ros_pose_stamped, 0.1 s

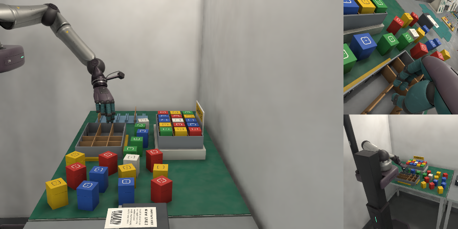R 499 40 103, 3 -7 -100, 38 -92 7, 12, tips 15 33 124, 23 60 126, 6 60 125, -10 40 66, -21 40 59. Base. Camera 667 -1239 520, 7 95 -29, 100 -6 3
pose: {position: {x: 0.4994, y: 0.0398, z: 0.1026}, orientation: {x: 0.981, y: 0.192, z: 0.006, w: 0.036}}
gripper: {position: 0.0117}
thumb: {thumb_x: 0.0152, thumb_y: 0.0335, thumb_z: 0.1242}
index: {index_x: 0.0232, index_y: 0.0599, index_z: 0.1259}
middle: {middle_x: 0.0065, middle_y: 0.0603, middle_z: 0.1253}
ring: {ring_x: -0.0097, ring_y: 0.0402, ring_z: 0.0659}
little: {little_x: -0.0213, little_y: 0.0396, little_z: 0.0590}
base: {forward: 0.0000, left: 0.0000, turn_left: 0.000}

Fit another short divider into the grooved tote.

pose: {position: {x: 0.5174, y: 0.0950, z: 0.1031}, orientation: {x: 0.954, y: 0.298, z: 0.006, w: 0.031}}
gripper: {position: 0.0118}
thumb: {thumb_x: 0.0152, thumb_y: 0.0328, thumb_z: 0.1243}
index: {index_x: 0.0230, index_y: 0.0604, index_z: 0.1251}
middle: {middle_x: 0.0068, middle_y: 0.0606, middle_z: 0.1253}
ring: {ring_x: -0.0097, ring_y: 0.0401, ring_z: 0.0656}
little: {little_x: -0.0209, little_y: 0.0397, little_z: 0.0588}
base: {forward: -0.0001, left: 0.0001, turn_left: 0.000}
